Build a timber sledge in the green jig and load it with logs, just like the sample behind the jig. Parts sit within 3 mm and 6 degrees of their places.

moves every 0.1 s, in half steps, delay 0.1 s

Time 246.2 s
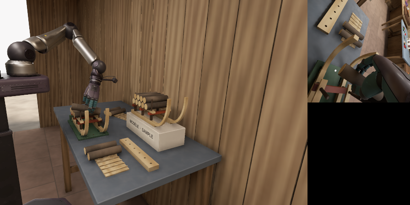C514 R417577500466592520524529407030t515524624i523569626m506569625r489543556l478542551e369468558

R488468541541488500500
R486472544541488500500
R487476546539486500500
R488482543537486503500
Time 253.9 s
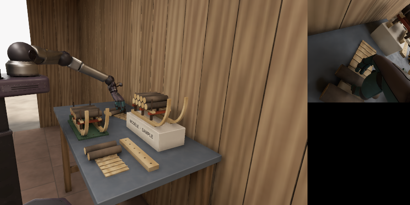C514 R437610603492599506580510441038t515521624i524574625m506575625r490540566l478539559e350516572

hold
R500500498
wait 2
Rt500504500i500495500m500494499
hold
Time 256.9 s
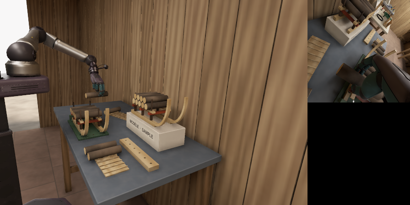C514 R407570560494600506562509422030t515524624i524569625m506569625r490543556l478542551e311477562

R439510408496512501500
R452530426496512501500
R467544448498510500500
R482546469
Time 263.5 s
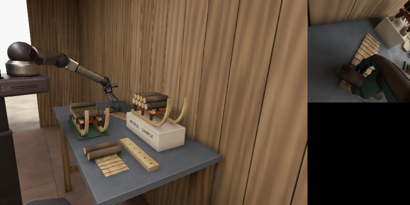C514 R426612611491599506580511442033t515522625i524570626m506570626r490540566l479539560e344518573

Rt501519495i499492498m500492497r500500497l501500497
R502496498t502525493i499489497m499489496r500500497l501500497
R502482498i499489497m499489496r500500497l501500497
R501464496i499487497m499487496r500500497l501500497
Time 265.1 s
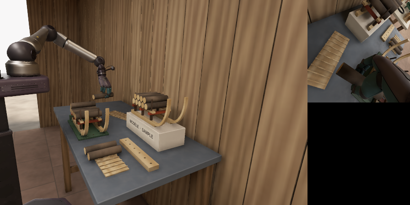C514 R415574575478595522565531431030t515524625i524569626m507569626r490542557l478542551e330470564

R463468369508514511500
R462474371510514510500
R462486371510514510500
R462498373510512510500
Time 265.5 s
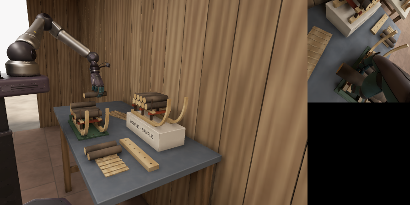C514 R408569553475592530557539428030t515524625i524569626m507569626r490542556l478542551e333456555

R468518390508512511500
R474536411508510509500
R484546442506508507500e561500500
R491546467505506503500e553512508
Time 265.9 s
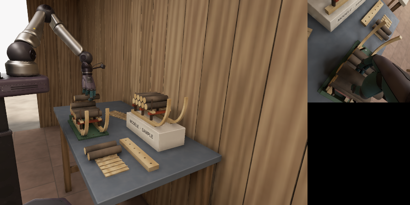C514 R402573535472588537550547427030t515524624i524569626m507569626r490542556l478542551e343450551

R497530484
R498514492
hold
hold
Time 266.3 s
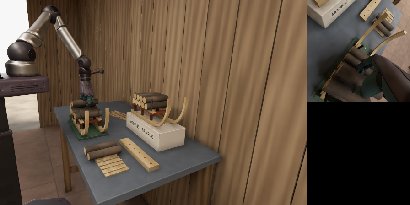C514 R401578532472588539548548427030t515524624i524569626m507569626r490542556l478542551e347452552

hold
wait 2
R500512502
R499524504
R499528504502500500500
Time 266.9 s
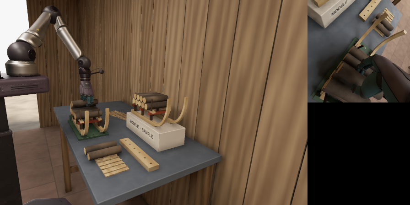C514 R401579533472588539548548426030t515524624i524569626m507569626r490542556l478542551e348453553

R498524502
hold
hold
R500502498
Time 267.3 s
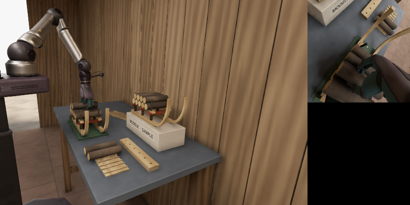C514 R401583533472587540548548427030t515524625i524568625m507569626r490542556l478542551e351454553

hold
hold
R500500498t503518495i499492498m499491497r500501499
Rt501506499i500497499m500497499r500501500
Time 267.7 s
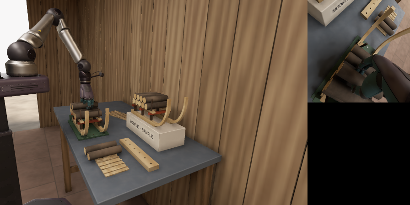C514 R401583533472588540548548427030t515524625i524568625m507569626r490542556l478542551e351454553

R498498498t500499500i500501500m500501500r500499500
R500494498t500497500i500503500m500503500r500499500
R502486491t500496500i500505500m500505500
R509474484t500493500i500509500m500509500r500500503l500498504
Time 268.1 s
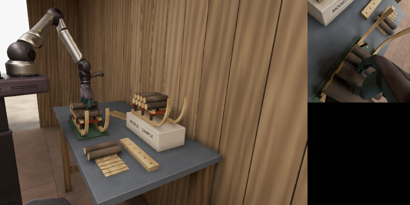C514 R401582534472587540548548427036t515520625i524571625m506571626r490542556l478542551e350454553

R515456474498500498500t500495500i500507500m500506500r500499504l500499503
R522442467t500498500i500503500r500499507l501498505
R530440449495500495500l501500503
R541450430493500495500t500501500r500500504l500500503
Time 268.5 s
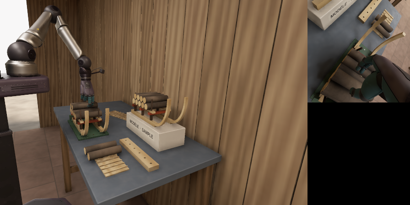C514 R404574529473588539548547426048t515515625i524578625m506578626r490540562l478540556e348449549

R553472410491500494500l500500502
R563490396489500494500r500500502
R567506388488500492500l500500501
R567516387488500492500l501500501
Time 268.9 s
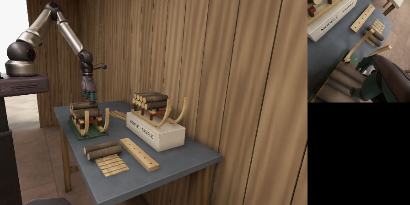C514 R414570513476591534550541424047t515516625i524577625m506578626r490540565l478540558e359449546

R565522387488500490500
R565522387488500490500e612498437
R563522387488500490500l500499501e611490412
R565522389490500490500e605492403
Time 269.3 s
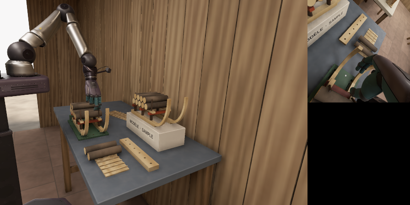C514 R426574493481594527552533421047t515516625i524577625m506578626r490540566l479540559e379449536

R565522389488500492500e596502407
R565524389488500492500e588512411
R563526389488498490500e581520416
R563530389488500490500e576530419
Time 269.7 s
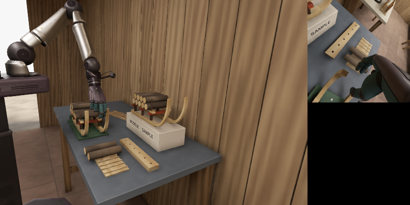C514 R438578473485597520554525419047t515516625i524577625m506578626r490540566l479539560e396450520

R560538392488500490500
R557546399490500492500
R548558415490500492500
R538566433490500492500
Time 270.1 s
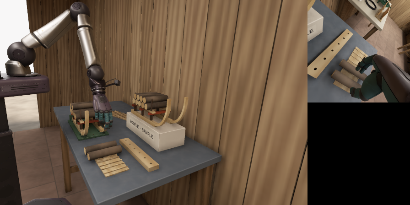C514 R449586454490599514555517418047t515516625i524577625m506578626r490540566l479539560e408458505

R524564458493500493500
R512554477495500495500
R502532491
R498514498497500496500
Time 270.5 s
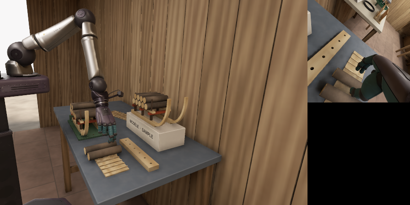C514 R454597446493599509555512418047t515516625i524577625m506578626r490540566l479539560e415466498

hold
hold
hold
hold
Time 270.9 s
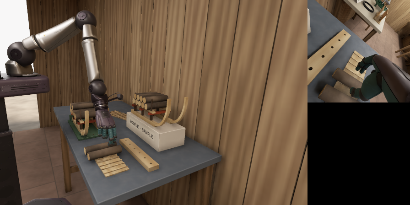C514 R454598446494599508556510418047t515516625i524577625m506578626r490540566l479539560e415466498

hold
hold
R496498501
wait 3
R498516498t500501500m500499500
R498534498t500508499i500497500m500496499l500500499
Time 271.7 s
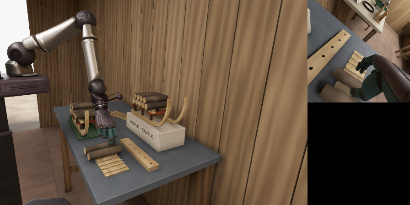C514 R454598447494599508556510418046t515516625i524577625m506578626r490540566l479539560e415467498

R498554498t500503500m500497500l501500500
R498562498t501509499i500495500m500495499r500500499l500501499
R498556498t500499500i500499500m500499500r500500501l500500501
R498544498
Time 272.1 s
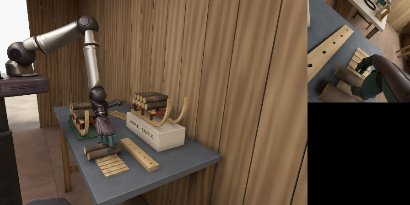C514 R454609446494599508556510418035t515523624i524573625m506573625r490540566l478539559e420474495

R498526498
Rt500498500m500501500l501500500
Rr500500499
hold
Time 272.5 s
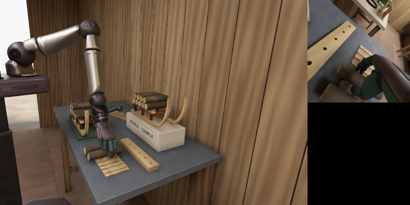C514 R454612446494599508556510418040t515520624i524574625m506574625r490540566l479539560e421477494

hold
Rt500505500i500495500m500495500
hold
Ri500495500m500495500
Rt500501500i500499500m500499500
Rt501509498i499496499m500497499r500500499l500500499
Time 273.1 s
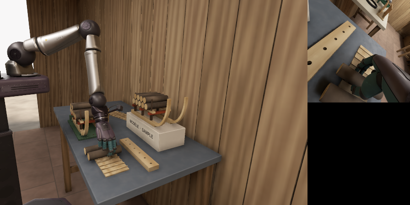C514 R454612446494599508556510418033t515522624i524570626m507570625r490540566l479539560e421477494

Rt501518495i499492498m499493497r500500497l500500497
Rt502523493i499489497m499490496
Rt502521494r500500497l501500497
R498490500t502522494i499488497m500489496r500500497l501501497
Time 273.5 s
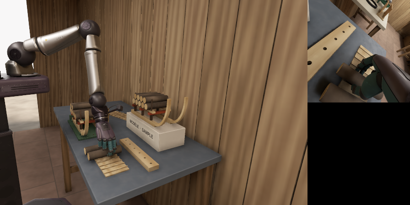C514 R454612446494599508556510418030t515524624i524570625m506570625r490540563l479539557e421477494

R498476500m500489497
R496452501502500502500r500500497l500500498
R496428503505500503500l500500498
R493406507507500505500r500501497l500500498
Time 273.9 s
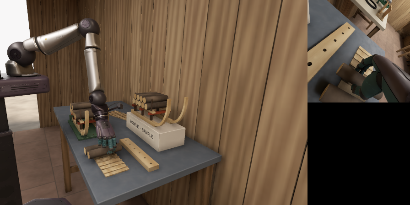C514 R453607446494599509556511418030t515524624i524569625m506569625r490540560l479539554e418471495

R488390513507500505500
R482384524507500507500r500501498l500501499
R477384535507500507500
R469390547509500506500
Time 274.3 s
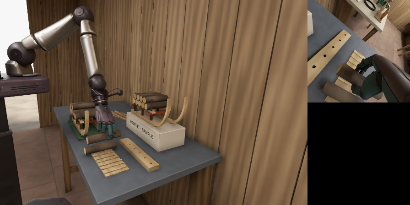C514 R452588449491599513555516418030t515524624i524569625m506569625r490541557l479540552e408457503

R463400559509500506500r499501499l500501499
R457412568510500508500
R450422577508500509500
R446432586508500509500r500501499
